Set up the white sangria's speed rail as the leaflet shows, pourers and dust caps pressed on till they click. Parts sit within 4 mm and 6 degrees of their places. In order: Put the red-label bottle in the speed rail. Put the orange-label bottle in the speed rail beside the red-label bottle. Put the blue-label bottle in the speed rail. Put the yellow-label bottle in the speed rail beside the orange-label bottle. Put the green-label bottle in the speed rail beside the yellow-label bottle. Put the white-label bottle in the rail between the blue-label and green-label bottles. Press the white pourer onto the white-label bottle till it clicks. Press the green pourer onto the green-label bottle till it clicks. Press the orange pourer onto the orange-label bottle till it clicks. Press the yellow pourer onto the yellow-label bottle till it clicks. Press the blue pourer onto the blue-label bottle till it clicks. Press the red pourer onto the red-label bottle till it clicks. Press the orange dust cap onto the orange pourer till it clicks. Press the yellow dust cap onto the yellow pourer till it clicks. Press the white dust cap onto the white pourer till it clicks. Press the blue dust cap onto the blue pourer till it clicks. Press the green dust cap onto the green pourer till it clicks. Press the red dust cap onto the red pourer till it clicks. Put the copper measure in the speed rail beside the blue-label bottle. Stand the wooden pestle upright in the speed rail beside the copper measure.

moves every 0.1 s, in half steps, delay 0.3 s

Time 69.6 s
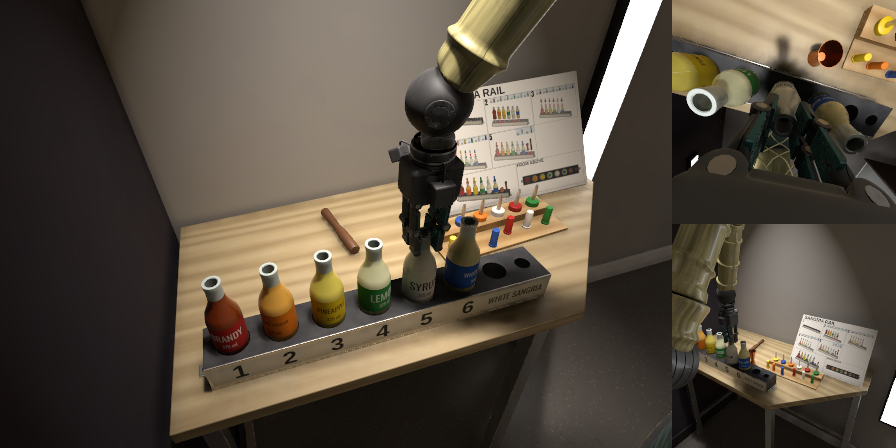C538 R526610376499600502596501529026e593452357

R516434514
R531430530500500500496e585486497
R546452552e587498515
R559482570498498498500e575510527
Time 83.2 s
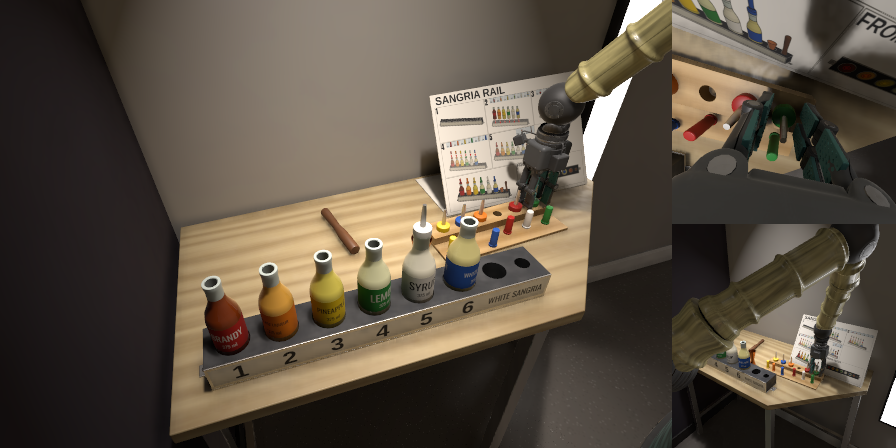C538 R609646453500600499594500533038e662495395

R500500500
hold
hold
hold
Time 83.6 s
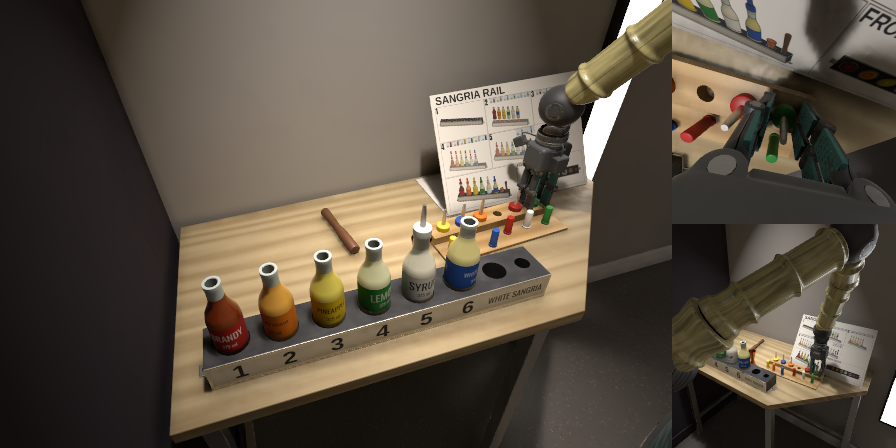C538 R609646453500600500594500533028e661495396

hold
R498472498
R496444499
R487418494e521464466
R474408492
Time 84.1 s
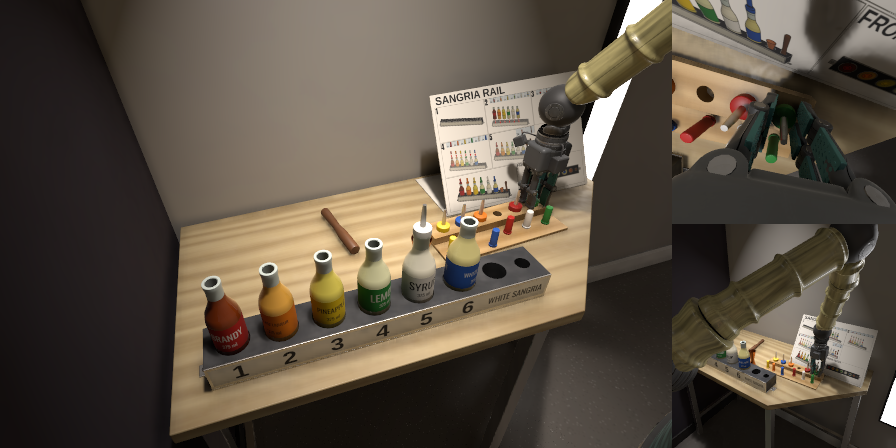C538 R609646453500600500594500533028e661495396

R454412489
R433426484
R416444480e456470492
R406458480
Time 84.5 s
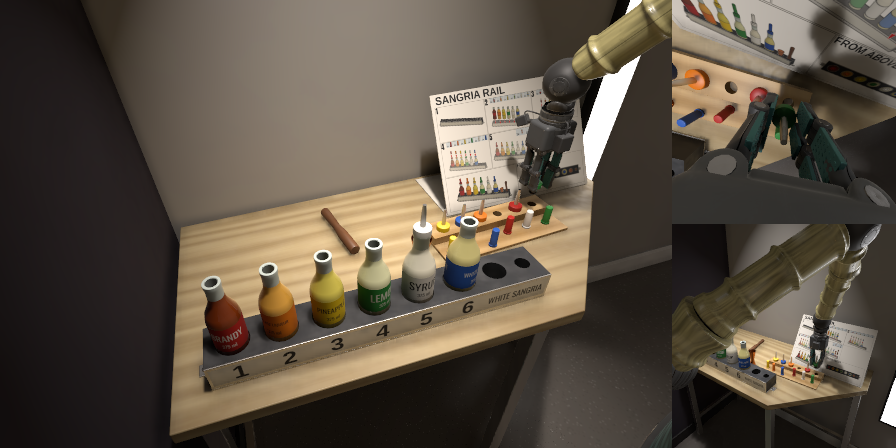C538 R606630452500600501594500533028e664487389

R404474478498502500500
R399482477e432486508
R399486473e434490508
R402486468e432486502
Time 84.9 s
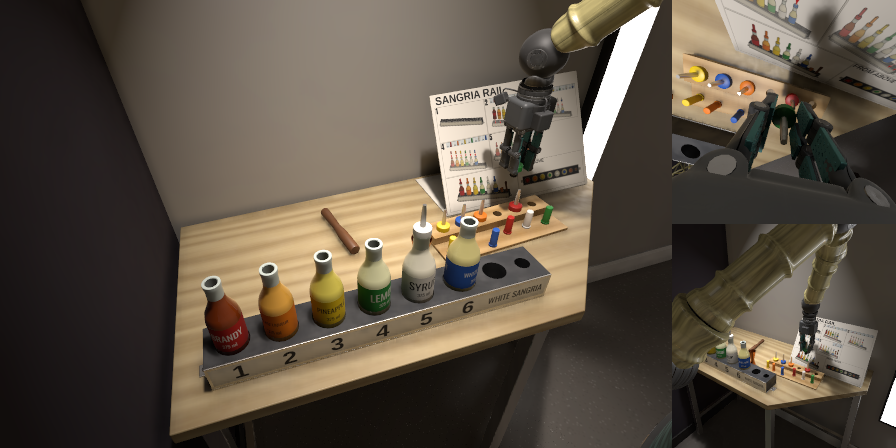C538 R589617448500600500594499533028e654479386

R405486460e433484496
R408484453500502502500e436482491
R415482446e439478485
R420478439e442476480
